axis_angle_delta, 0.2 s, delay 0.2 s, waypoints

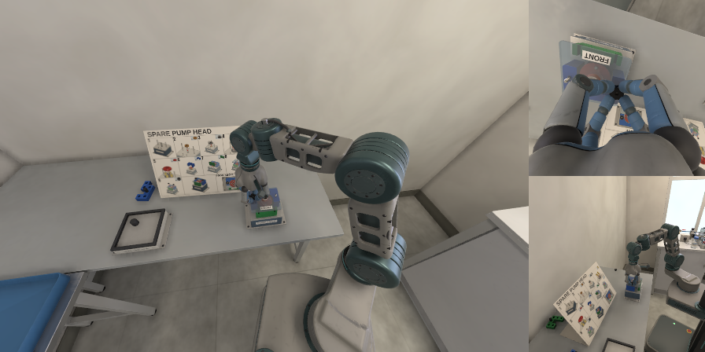R 379 298 1000, 0 0 -100, 20 98 0, 18, tips 0 -19 156, 18 0 157, 0 19 156, -19 0 157. Base. Head 12 49. Camera 17 179 1540, 65 13 -75, 20 -98 0

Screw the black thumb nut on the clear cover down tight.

position: -0.1 0.1 0.1; rotation: -0.01 0.00 -1.00 12.8; gripper: 0.4; thumb: 0.0 1.5 -0.8; index: -2.5 0.0 -1.5; middle: 0.0 -2.3 -1.3; ring: 2.4 0.0 -1.4
base: 0.0 0.0 0.0
head: -0.1 0.0
